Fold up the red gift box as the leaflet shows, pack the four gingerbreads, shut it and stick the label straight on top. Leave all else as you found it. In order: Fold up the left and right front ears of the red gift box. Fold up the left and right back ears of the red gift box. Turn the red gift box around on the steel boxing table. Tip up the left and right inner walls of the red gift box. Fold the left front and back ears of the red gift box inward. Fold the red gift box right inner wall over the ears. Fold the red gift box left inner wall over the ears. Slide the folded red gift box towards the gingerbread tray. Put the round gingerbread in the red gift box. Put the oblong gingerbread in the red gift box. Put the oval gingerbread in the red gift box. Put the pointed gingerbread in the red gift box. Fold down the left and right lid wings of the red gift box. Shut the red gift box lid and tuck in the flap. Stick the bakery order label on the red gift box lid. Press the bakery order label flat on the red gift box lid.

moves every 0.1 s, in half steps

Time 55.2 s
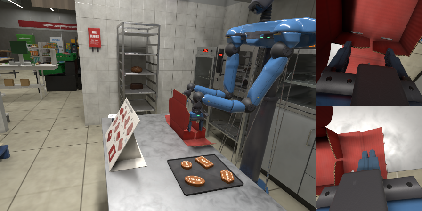C517 R540625627449585491467490594004e649586633 L567630539499600500595501530075e647580533

R467540586509508496500
R478564558507506496500
R487582529
R496556509503502501500
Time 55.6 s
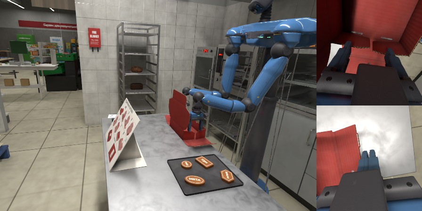C517 R534638640450587496470487594004e643586634 L567630539499600500595501530075e647580533

R498520501
hold
hold
hold
hold
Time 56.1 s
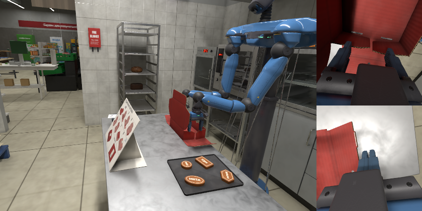C517 R534641641450586497470486594004e643586633 L567630539499600500595501530075e647580533

R501498488
R503496479
R505482473499500498500
R506470472495500498520
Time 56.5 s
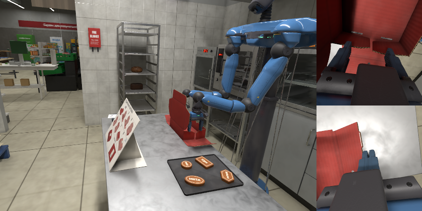C517 R535639637450587497470486595003e644586633 L567630539499600500595501530075e647580533

R505470478489500496500
R504476485484500495534
R505478479474500493500
R508478467466500490530
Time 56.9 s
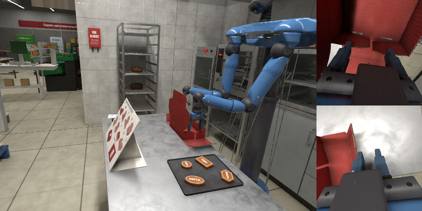C517 R536633633453587486470500595033e643586633 L567630539499600500595501530075e647580533

R510476462465500488500
R512474461466500490513
R512480456466500490500
R514486448466500490510
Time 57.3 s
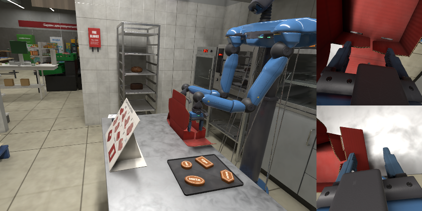C517 R539628624461584463472527592060e641586634 L567630539499600500595501530076e647580533

R519500435469500491500
R522512422473500491494
R522512420481500494500
R521508429
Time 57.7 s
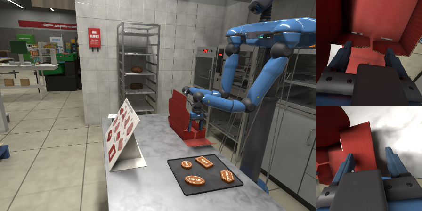C517 R544628608465578447474546585064e643586633 L567630539499600500595501530075e647580533

R514504457
R504502485
hold
hold
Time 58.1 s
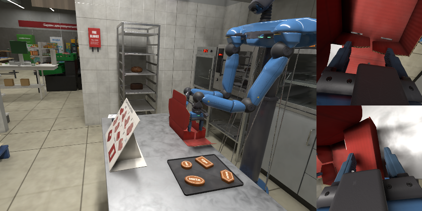C517 R545629603465577447474547585064e645586633 L567630539499600500595501530075e647580533

hold
hold
R505504475500498500497
R509506455505498502487
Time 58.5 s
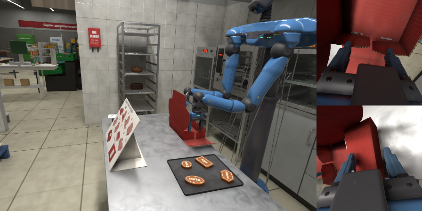C517 R546629601466577446473547584064e646586633 L567630539499600500595501530075e647580533

R507512465515500504500
R504516485523500506482
R499522498530500510500
R498526501531500509491
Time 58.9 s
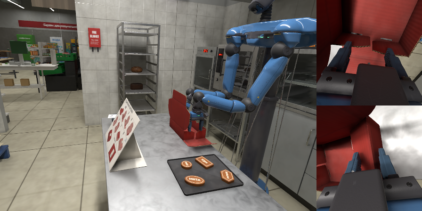C517 R547632597462583460471531591041e648586633 L567630539499600500595501530075e647580533

R497532504531500509494
R499538503531500509497
R498542501529500508500
R497540504524500508500
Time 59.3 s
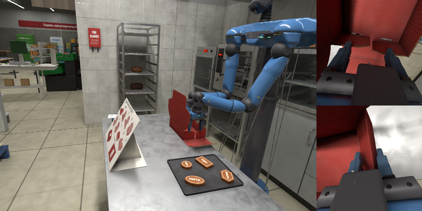C517 R547639597455587479470507595032e649586634 L567630539499600500595501530075e647580533

R495526512515500504500
R495514521506500499467
R496506518
R497504508
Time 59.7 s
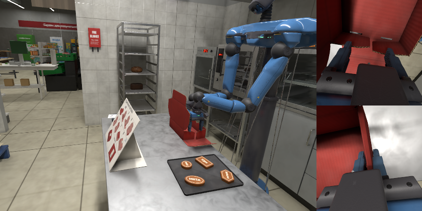C517 R546642600454587485469501595016e648586634 L567630539499600500595501530075e647580533

R499504503
R499506503
R498514501
R499522503
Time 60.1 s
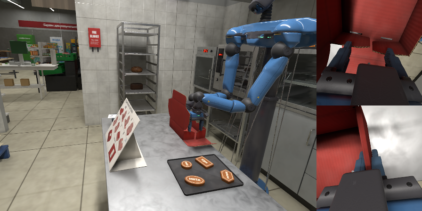C517 R546642600454587485470500595014e648586634 L567630539499600500595501530075e647580533

R499524503
hold
hold
hold
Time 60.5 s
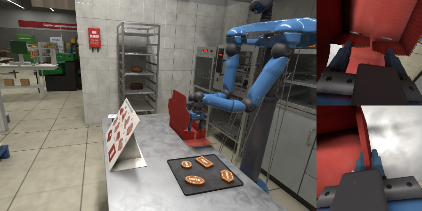C517 R546642600453587485469500595013e648586634 L567630539499600500595501530075e647580533

R500524500
hold
R500524500502500499506
R500528500
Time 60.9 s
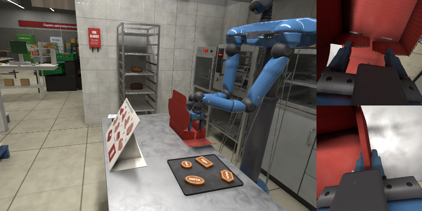C517 R546642600453587485469500595013e648586634 L567630539499600500595501530075e647580533

R500534500
R500536500
R500534500500502496506
hold
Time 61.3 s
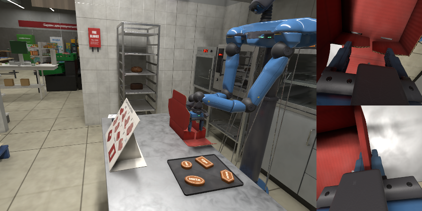C517 R546644600454588486470500595014e647586634 L567630539499600500595501530075e647580533

R497526499498500501500
R497526499
L500512500
hold
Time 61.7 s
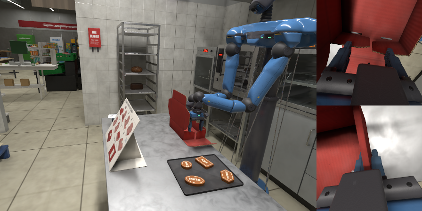C517 R546644600455588486470500595014e647586634 L567630539499600500595501530075e646580533

hold
hold
hold
hold
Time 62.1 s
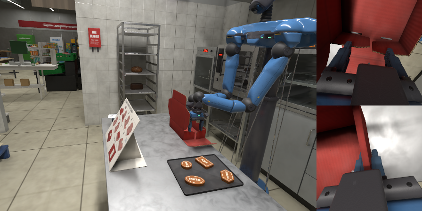C517 R546644600455588486470500595014e647586634 L567630539499600500595501530075e646580533

R497524499497498504508
hold
R497526499
hold
R497528499
hold
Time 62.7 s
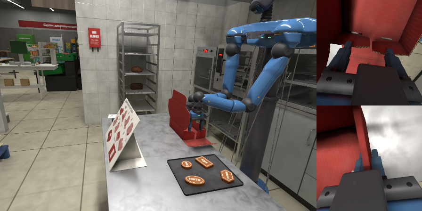C517 R546645600455588486470500595014e647586634 L567630539499600500595501530075e646580533

R497528499499500503510
R497528499499500503504
hold
hold
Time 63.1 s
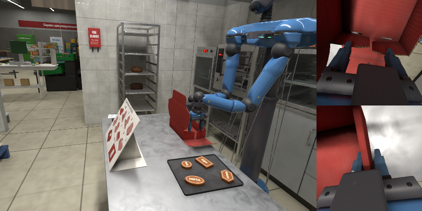C517 R546645600456589486470500595024e647586633 L567630539499600500595501530075e646580533

hold
hold
hold
hold
R496516500498500505482 L501482497501494502496
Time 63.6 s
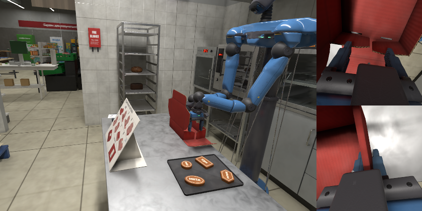C517 R546645600456589486470500595018e647586633 L567630539499600500595501530075e646580533

R496506500 L503456492502484504485
L501458479502474508500
L506482468502468513474
L509498464503466514500
